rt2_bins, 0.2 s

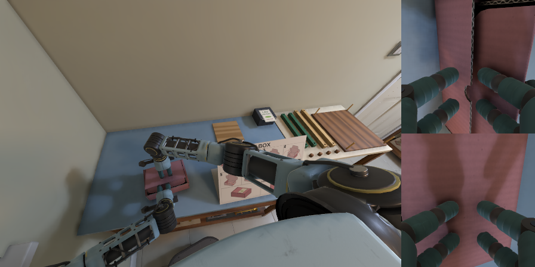R 488 -25 119, 0 1 -100, 99 -13 0, 17, tips 19 -17 131, 19 16 131, -19 17 131, -19 -17 131. L 405 7 81, 65 -9 -75, 75 -10 66, 17, tips 19 17 131, 19 -17 131, -19 -17 131, -19 16 131. Base. Head -26 50. Camera 121 -33 796, 57 -28 -77, -44 -90 0

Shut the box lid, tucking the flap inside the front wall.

0 127 128 122 128 128 128 213 128 128 128 128 128 128 128 128 128 128 128 128 125 129 126 127 124 126 213 128 127 128 128 128 128 128 128 128 128 128 128 128 128 128 128 128
